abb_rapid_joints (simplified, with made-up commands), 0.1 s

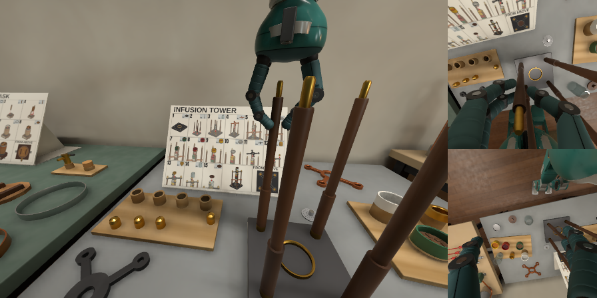R joints 21 124 19 127 -45 92 137, 250 -303 1164, 0 -1 -100, 0 100 -1, 126, tips 0 -75 146, 12 74 147, -12 74 147. L joints 105 36 -78 87 -79 88 -25, 461 4 1020, 0 -1 -100, -13 -99 1, 14, tips 0 16 144, 12 -18 147, -12 -12 145. Torso joints 482. Base. Head 15 23. Camera 197 25 1073, 89 24 -39, 27 -96 0
T_ROB_R: MoveAbsJ [20.7,123.9,19.5,127.3,-44.5,92.1,136.8], v10, fine, tool0;
T_ROB_R: g_MoveTo 126.1;
T_ROB_R: Set_thumb [0.0,-74.9,145.6];
T_ROB_R: Set_index [11.5,73.7,146.7];
T_ROB_R: Set_middle [-11.5,73.7,146.7];
T_ROB_L: MoveAbsJ [104.7,35.6,-77.8,86.5,-78.9,88.0,-24.7], v10, fine, tool0;
T_ROB_L: g_MoveTo 13.6;
T_ROB_L: Set_thumb [0.0,15.9,144.4];
T_ROB_L: Set_index [11.5,-17.6,146.9];
T_ROB_L: Set_middle [-11.5,-12.0,144.8];
Set_torso [481.6];
Set_base [0.0,0.0,0.0];
Set_head [15.4,23.0];

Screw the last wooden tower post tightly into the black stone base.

T_ROB_R: MoveAbsJ [20.7,123.9,19.5,127.3,-44.5,92.0,136.8], v10, fine, tool0;
T_ROB_R: Set_index [11.5,73.6,146.8];
T_ROB_R: Set_middle [-11.5,73.6,146.8];
T_ROB_L: MoveAbsJ [105.7,35.8,-79.3,86.4,-78.1,86.9,4.0], v60, fine, tool0;
T_ROB_L: g_MoveTo 11.7;
T_ROB_L: Set_thumb [0.0,16.0,145.1];
T_ROB_L: Set_index [11.5,-17.6,146.8];
T_ROB_L: Set_middle [-11.5,-7.6,143.8];
Set_base [0.1,0.0,0.0];
Set_head [15.3,23.0];
